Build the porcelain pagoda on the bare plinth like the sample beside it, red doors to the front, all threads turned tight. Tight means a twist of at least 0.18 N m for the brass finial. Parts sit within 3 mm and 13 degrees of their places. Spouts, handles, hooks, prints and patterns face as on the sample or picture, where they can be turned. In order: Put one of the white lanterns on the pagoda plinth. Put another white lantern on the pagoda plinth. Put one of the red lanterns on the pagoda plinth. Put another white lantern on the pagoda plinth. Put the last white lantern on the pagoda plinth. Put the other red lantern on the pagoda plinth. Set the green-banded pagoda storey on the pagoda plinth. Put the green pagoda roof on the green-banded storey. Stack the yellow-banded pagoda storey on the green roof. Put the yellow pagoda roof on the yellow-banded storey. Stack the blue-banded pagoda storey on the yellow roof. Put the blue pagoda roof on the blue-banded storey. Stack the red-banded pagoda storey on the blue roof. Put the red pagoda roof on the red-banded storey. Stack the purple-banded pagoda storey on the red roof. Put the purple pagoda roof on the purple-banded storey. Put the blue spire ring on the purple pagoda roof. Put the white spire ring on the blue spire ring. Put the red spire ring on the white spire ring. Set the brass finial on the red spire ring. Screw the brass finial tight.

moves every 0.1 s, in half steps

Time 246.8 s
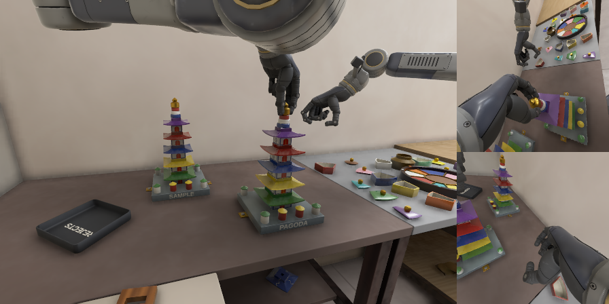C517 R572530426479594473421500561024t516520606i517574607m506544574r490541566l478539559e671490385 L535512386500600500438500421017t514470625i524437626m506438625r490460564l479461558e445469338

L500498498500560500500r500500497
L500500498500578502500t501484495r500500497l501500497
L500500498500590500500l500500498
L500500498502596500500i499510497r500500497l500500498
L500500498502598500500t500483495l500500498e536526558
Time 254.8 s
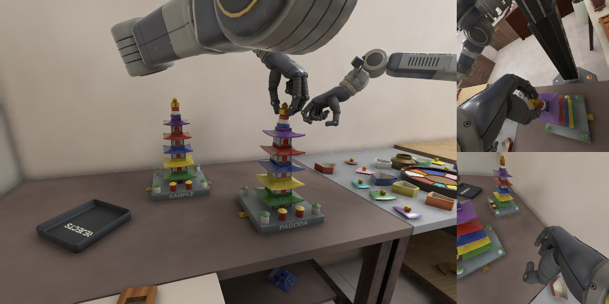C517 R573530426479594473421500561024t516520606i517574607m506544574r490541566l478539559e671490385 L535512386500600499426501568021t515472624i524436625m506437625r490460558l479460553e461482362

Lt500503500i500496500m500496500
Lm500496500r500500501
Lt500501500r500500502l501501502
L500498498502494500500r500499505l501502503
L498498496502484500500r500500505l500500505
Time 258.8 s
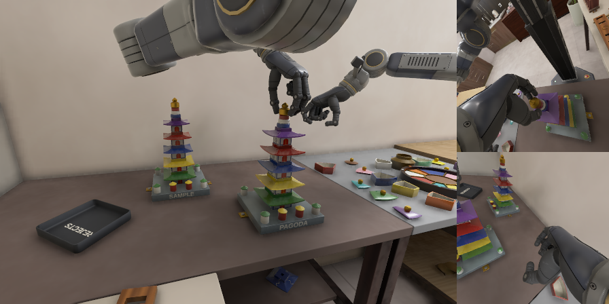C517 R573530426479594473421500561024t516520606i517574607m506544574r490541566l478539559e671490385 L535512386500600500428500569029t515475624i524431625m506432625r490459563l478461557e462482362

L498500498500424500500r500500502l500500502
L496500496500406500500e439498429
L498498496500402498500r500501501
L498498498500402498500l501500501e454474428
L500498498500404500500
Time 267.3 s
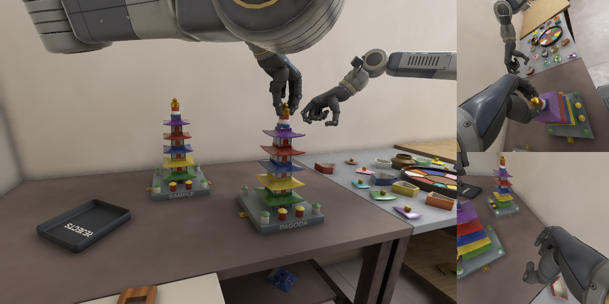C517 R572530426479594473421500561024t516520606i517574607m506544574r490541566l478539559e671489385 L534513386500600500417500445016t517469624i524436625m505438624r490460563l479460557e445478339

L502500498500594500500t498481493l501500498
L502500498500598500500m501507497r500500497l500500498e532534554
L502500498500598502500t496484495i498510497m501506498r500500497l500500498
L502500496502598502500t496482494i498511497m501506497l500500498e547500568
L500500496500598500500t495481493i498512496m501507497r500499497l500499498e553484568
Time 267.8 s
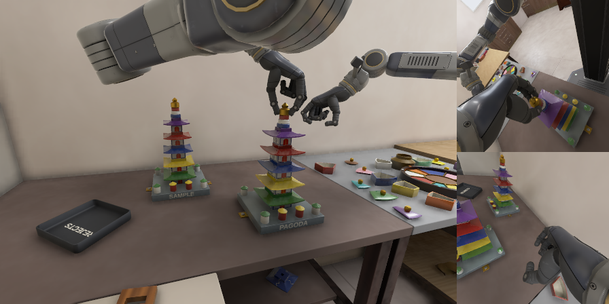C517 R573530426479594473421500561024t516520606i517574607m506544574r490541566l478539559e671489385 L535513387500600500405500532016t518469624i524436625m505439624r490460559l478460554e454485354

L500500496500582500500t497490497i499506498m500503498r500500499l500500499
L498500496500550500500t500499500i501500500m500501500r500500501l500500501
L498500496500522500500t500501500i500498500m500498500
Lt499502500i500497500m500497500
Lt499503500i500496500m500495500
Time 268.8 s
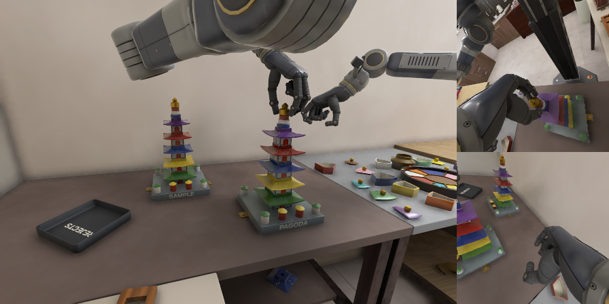C517 R573530426479594473421500561024t516520606i517574607m506544574r490541566l478539559e671489385 L535513386500600500424500566027t517474624i524431625m505433625r490460561l478460555e461484361

L498500498500438500500t498501500r500500502e457498455
L498500498502418498500m500499500r500500502l500500502
L498498498502412498500t499501500r500500502
L498496496500412498500r500500502e455484435
L500498498500412500500r500500502l501500501
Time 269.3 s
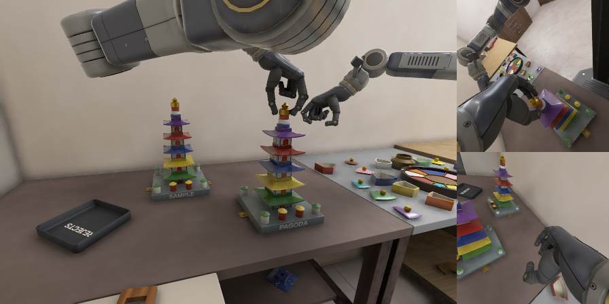C517 R572530426479594473421500561024t516520606i517574607m506544574r490541566l478539559e671489385 L535513386500600500400500498028t515475624i524431625m506431625r490460564l478460558e449482346

L500500498500410500500r500500502
L500500496500410498500l501501502e481440456
L500498496500420498500t500495500i500505500m500505500
L500498496500434498500
L502498498500452498500t500495500i500505500m500505500
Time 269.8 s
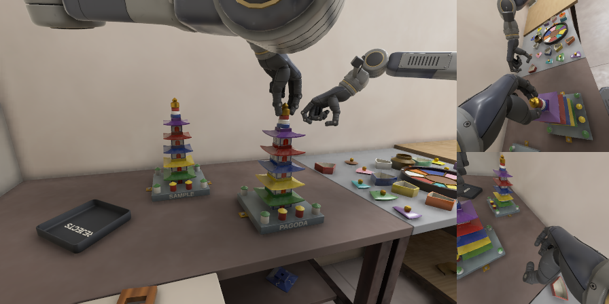C517 R573530426479594473421500561024t516520606i517574607m506544574r490541566l478539559e671489385 L535513386500600500429500429022t515472625i524435625m506435625r490460566l479461560e444467336

L500498498500470500500t500495500i500505500m500505500
Lt500500499i499500500m500505500e501502506
L500500498500500500500t501498500i499501500m500501500
L500500498500514500500t501490497i499505498m500503498r500500499l500500499
L498500498500530500500t502482495i499509497m500506496r500500497l500500497
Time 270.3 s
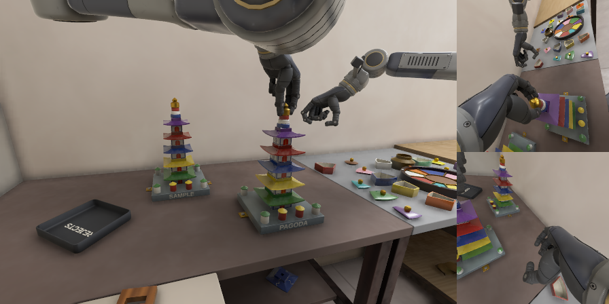C517 R573530426479594473421500561024t516520606i517574607m506544574r490541566l478539559e671489385 L535513386500600500436500423020t515471625i523436626m506437626r490460566l479461560e445466337

L498500498500548500500m500506497l501500497e496560504
L500500498500570500500r500500497
L500500498498586500500t499484495i499509497r500500497l501499498
L502500496500594500500t496482494i498511497m500507497l501500498
L503500494500598500500t494481493i498513496r500500497l500500498e538534560
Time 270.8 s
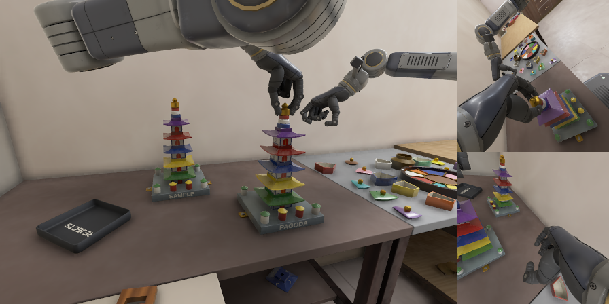C517 R572530426479594473421500561024t516520606i517574607m506544574r490541566l478539559e671489385 L534513387500600500404500471016t521469624i524435625m505439624r490460562l479460556e447483343

L503500494500598502500t493480493m500507497r500500497l500500498
L501500494502600502500m501507497l500500498e552498572
L501500494502600500500t492480493r500499497l500499498e557484571
L501500494500586502500t495488497i499508498m501504499r500500499l500500499
L499500494500556502500t499498500i500501500m500501500r500500501l500500501
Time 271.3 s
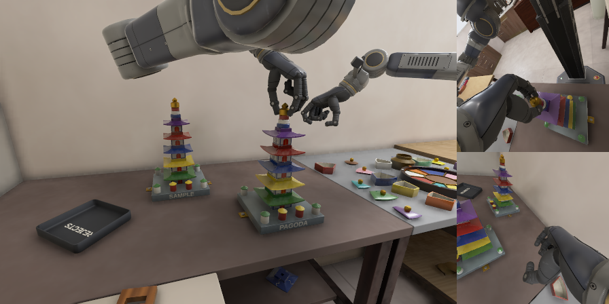C517 R573530426479594473421500561024t516520606i517574607m506544574r490541566l478539559e671489385 L535513387501600500422501563016t521469624i524435626m505440624r490460558l479460553e460483361

L497500494500528502500t499501500i500499500m500498500
L495500491500512502500t499502500i500497500m500496500
Lt499502499i500496500m500495500
L498500498t500502499
hold
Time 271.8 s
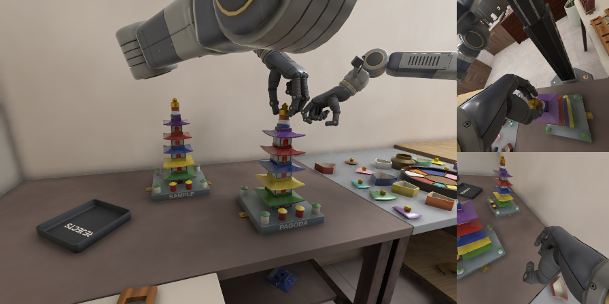C517 R573530426479594473421500561024t516520606i517574607m506544574r490541566l478539559e671489385 L535513386500600499431501573024t520473624i524432626m505436625r490460559l478460554e463483363

L500500500502498500500m500498500r500500501l500500501
L498498500502492500500t497501500m500498500r500500503l501501502
L498498498500474500500t496501500m501497500r500499503l501501504e480496482
L498500498500440500500i500501500r500499503l500501504
L498500498500412500500t497501501r500499503l500500503e441500435
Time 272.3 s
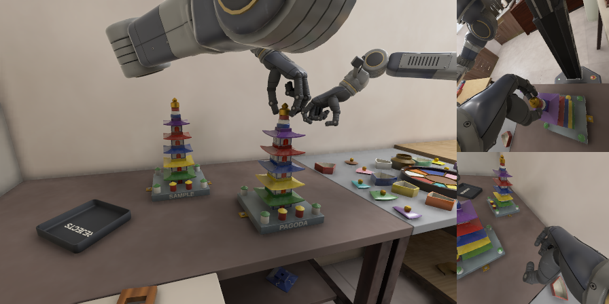C517 R573530426479594473421500561024t516520606i517574607m506544574r490541566l478539559e671489385 L535513387500600500416500554028t517474624i524431626m506432625r491460563l479461557e458483359

L498498496500402498500r500500502
L498498496502402500500r500500502e448486428
L500498498502402500500t499500500m500500501l500500501
L500498498500404498500e465452438
L500498498500410498500
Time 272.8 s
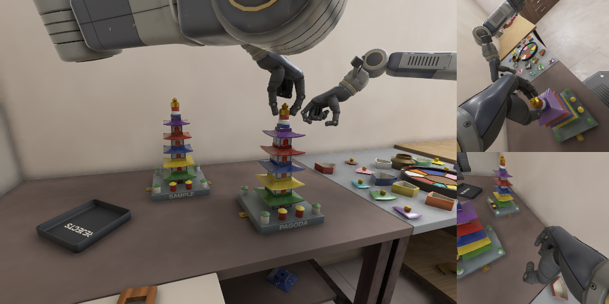C517 R572530426479594473421500561024t516520606i517574607m506544574r490541566l478539559e671489385 L535513387499600500406500465029t515475625i524432626m506431625r491460565l479461560e445476340

L500498496500416498500t500494500i500506500m500504500
L502498496500428498500i500507500m500506500
L502498498500442498500t500494500i500507500e509472509
L502500498500462498500t500499500i500502500m500506500
L500500500500480500500i500501499m500506499
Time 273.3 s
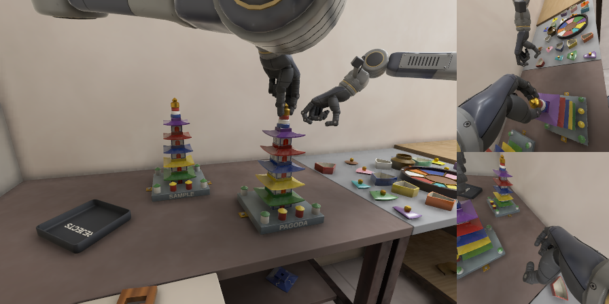C517 R573530426479594473421500561024t516520606i517574607m506544574r490541566l478539559e671489385 L535513386500600501443501418020t514472625i524437626m506437626r491459565l478461560e445465338

L498500500500494500500t501493498i499505499m500502499
L500500496498506500500t502483495i499509497m500504497r499500498l501500498
L500500496498522500500t502477493i498512497m500506497r499500497
L500498498500538500500i498512496l501500497
L500498498500558500500m500507497r500500497l501500497
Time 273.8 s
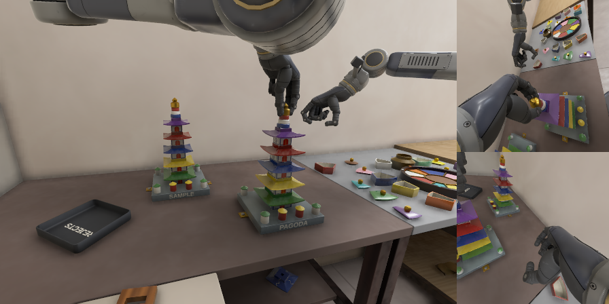C517 R572530426479594473421500561024t516520606i517574607m506544574r490541566l478539559e671489385 L535513387500600500433500426017t516470625i524438626m506439625r490460563l479461558e445468337

L500500498500576500500t500477492i498514495m500508496r500500497
L502500496500588500500t497477492l500500498
L503500494500596500500t494478492m500506497r500499497l500500498e525550547
L503500490500600500500i497517494m500504498l500500498
L503498490500600502500m500502499r500499497l500499498
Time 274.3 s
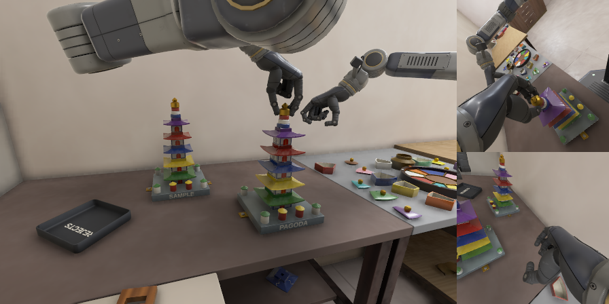C517 R572530426479594473421500561024t516520606i517574607m506544574r490541566l478539559e671489385 L535513388501600500400501498013t515467624i525435626m505444623r490459559l479461554e449483346

L503498488500600502500i496519493m501500500l500499498e550496572
L502498486500600502500t500483494i497517494e553482568
L495498487500576502500t503494498i499507498m500499500e545490551
L493498487498544502500t503501500i501499500m499499500r500500501l500501501
L493500489500520502500t502502500i501497500m499498500
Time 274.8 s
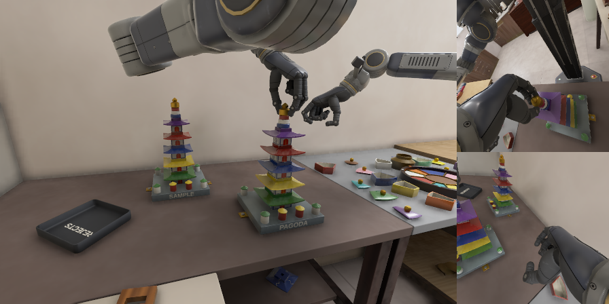C517 R573530426479594473421500561024t516520606i517574607m506544574r490541566l478539559e672489384 L536513388501600500424501565014t514469624i524434626m505445622r490459557l478460552e460482361

Lt501502500i500496500m500496501
L493498489t501503500i500496500m500494501
Lt501506500i499496499m501488502r500500502l501500502
Lt501506501i499499500m501488502l501501502
L496500498500498502500i499501500m502489502r500502504l501500505
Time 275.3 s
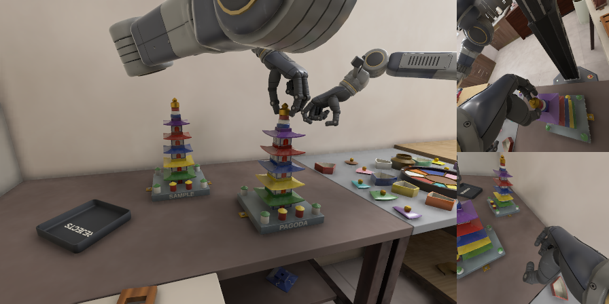C517 R573530426479594473421500561024t516520606i517574607m506544574r490541566l478539559e671489385 L535513386501600500426501567028t515475624i524429626m505434624r490459560l479461555e461482361

L498500500500492502500t500501500m501496501r500502504
L498500500500478502500t500499500i500501499
L498498498500458500500t500498500i500501499m500502500r500500502l500500502e469500468
L498498496500444500500r500500502
L498500496500438500500
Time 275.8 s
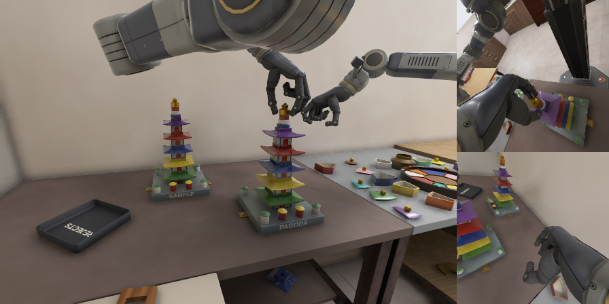C517 R573530426479594473421500561024t516520606i517574607m506544574r490541566l478539559e671489385 L535513387500600500410500543029t515475625i524431625m506431625r490461564l479461559e455482356

L500500498500440498500t500495500i500504500m500505500r500499502e467496456
L500498498502444498500t500495500
L498498498502454500500t500495500i500504500m500505500
L500498498500470500500t500495500i500504500m500505500
L500500498500484500500t500501500i500499500m500505500
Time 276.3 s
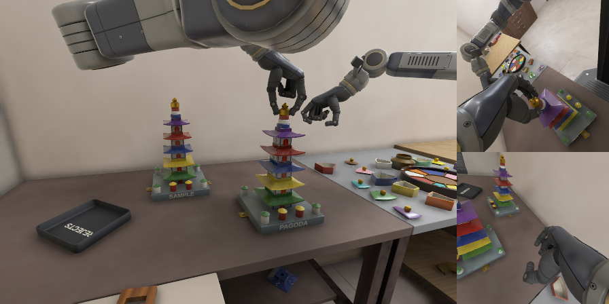C517 R573530426479594473421500561024t516520606i517574607m506544574r490541566l478539559e671489385 L535513387500600500400500500021t514471625i524435625m506435625r490460566l479461560e448481346

Lt501491497i499503499m500503498r500500499l500500499
Lt503481494i499507498m500506497r500500497l501500498
Lt503479493i499509497m499507496l501500497
Lt503482495i499508498r500500497
Li499509498r500500497l501500497
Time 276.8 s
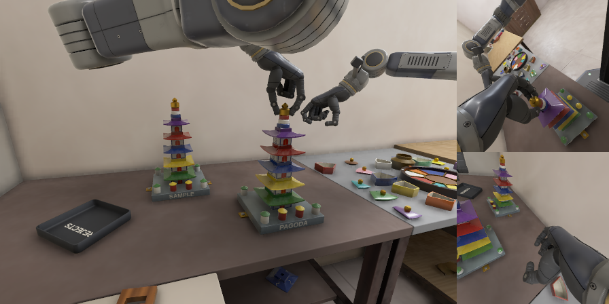C517 R572530426479594473421500561024t516520606i517574607m506544574r490541566l478539559e671489385 L535513387500600500400500495017t514469624i524435625m506438624r490460563l479461557e448481345

L502498496500508500500r500500497
L502498496500522500500t503482494i498510497r500500497l500500498e508500515
L500498496500532500500t503479492i498511496m500507497r500500497l500500498
L500498496500536500500t502477491i498512496m500508497l500500498
L501498494500538500500t501476491i498514496r500499497l500499498
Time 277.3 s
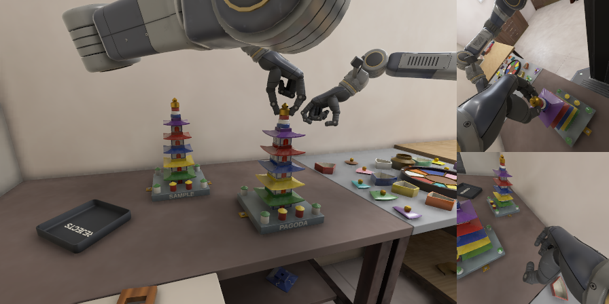C517 R573530426479594473421500561024t516520606i517574607m506544574r490541566l478539559e671489385 L535513387500600500401500516016t517468624i523435625m505439624r491460559l479461553e451482349

L501498492500538500500i498515495
L501498492500532500500t498477491m501507497l500499499
hold
Lt495477491r499499499l500499499
hold
hold
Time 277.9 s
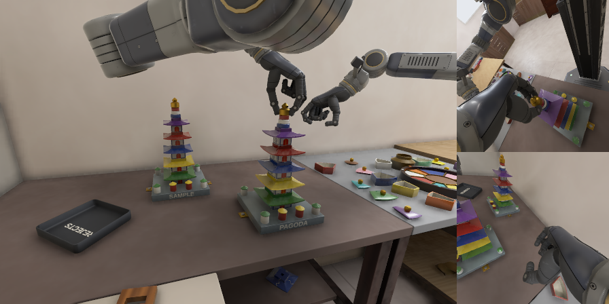C517 R573530426479594473421500561024t516520606i517574607m506544574r490541566l478539559e671489384 L535513388501600501406500535015t519468624i523434625m505441624r490459557l478459552e454483354

L498498496500500500500t494477491m501505498r500498499l500499499
hold
hold
hold
L498500498500500500500
Lt494477491
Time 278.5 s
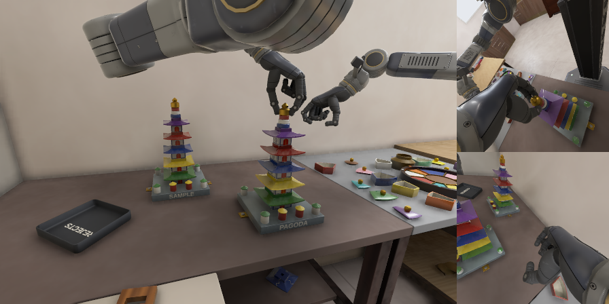C517 R573530426479594473421500561024t516520606i517574607m506544574r490541566l478539559e671489384 L535513388501600501406501534016t518468624i523434625m506441624r490457556l478458550e454483354

hold
hold
L498500498500500500500
hold
Lt494478491m500505498
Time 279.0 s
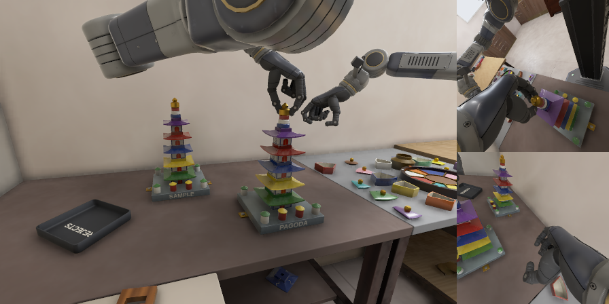C517 R573530426479594473421500561024t516520606i517574607m506544574r490541566l478539559e671489385 L535513388501600501406501533009t507462622i523435625m507441624r490457556l478458550e454484354

Lt504484494i498516494
Lt511485495i498515496m499507497
hold
L494498495t511487496i498513496
L495498489500504502500t510496499i499509497m500499499r500501502l500501501
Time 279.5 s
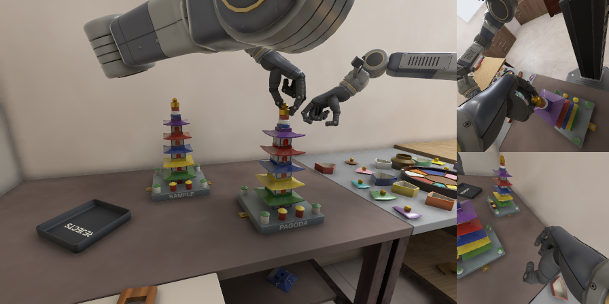C517 R573530426479594473421500561024t516520606i517574607m506544574r490541566l478539559e671489385 L536513388501600501406501533001t506456620i524436626m506445623r490457556l478458550e454483354

L496500485500506502500t507510503i500499499m500490502r500502506l501501503
Lt508521504i500493500m500485502r500501506l501502508
L493498487t509522504i500491500m500483503r500502508l501502505
L495488489t509519502i500492500m500490501r500501505l500501503
L498474496t504508501i500497500l500500502
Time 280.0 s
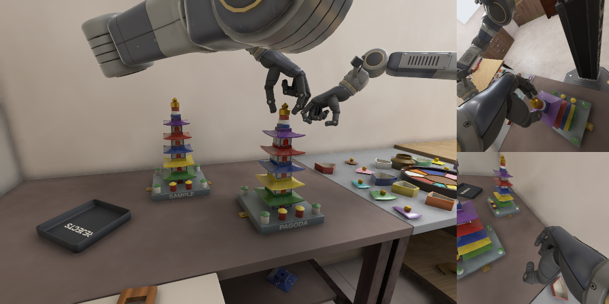C517 R572530426479594473421500561024t516520606i517574607m506544574r490541566l478539559e671489385 L535511386501600500407500536039t515481624i524427625m506427625r490460565l479461557e454483354

L500458502t501501500r500500502l500500502
L495446506e505464509
L485456512t499497500l500500501
L469478523
L451506539
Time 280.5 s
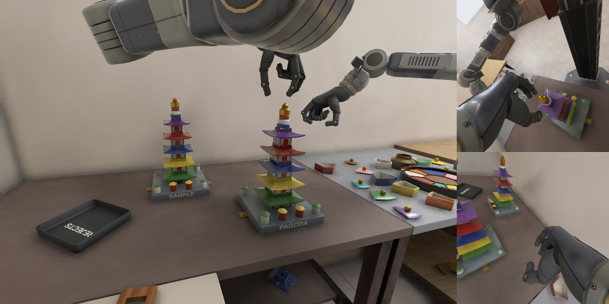C517 R573530426479594473421500561024t516520606i517574607m506544574r490541566l478539559e671489385 L531501390501600500407500536037t515479624i524427625m506427625r490460566l478461559e455477355

L438526552
L432538555500500502500e498516498
L431544557e500508500
L434548555
L436552553
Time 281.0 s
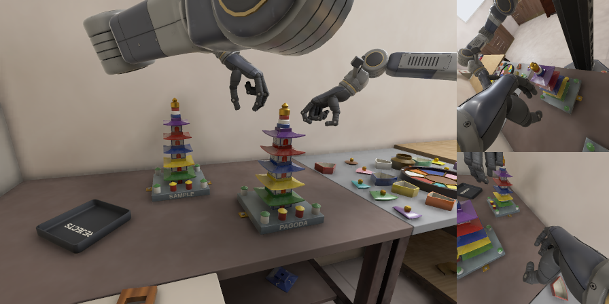C517 R573530426479594473421500561024t516520606i517574607m506544574r490541566l478539559e671489385 L511514407500600500407500536037t515479625i524427625m506427625r490460566l478461559e454482354

L438556552
L440558550e516512518
L445554544e518508520
L454546535e518506520
L469532523
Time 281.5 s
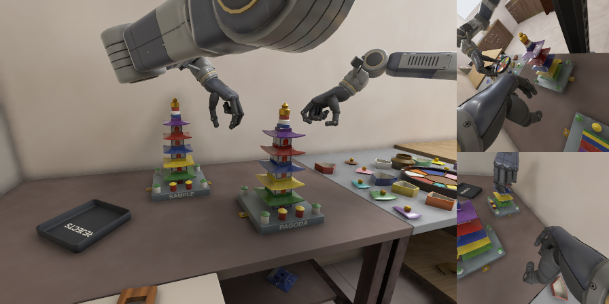C517 R572530426479594473421500561024t516520606i517574607m506544574r490541566l478539559e671489385 L496528419500600500407501536037t515479625i524427625m506427625r490460566l478461559e458486358

L482518514
L491508505
hold
hold
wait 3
L502496498
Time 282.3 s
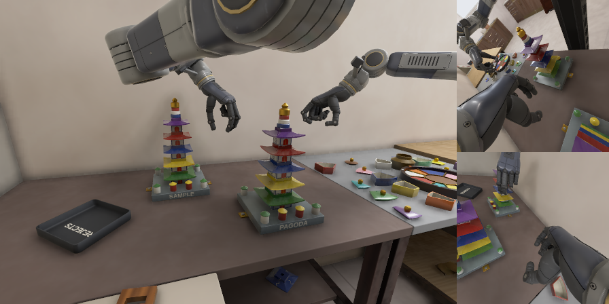C517 R572530426479594473421500561024t516520606i517574607m506544574r490541566l478539559e671489384 L495530421500600500407500536037t515479625i524427625m506427625r490460566l478461559e459486359

hold
hold
hold
hold
hold
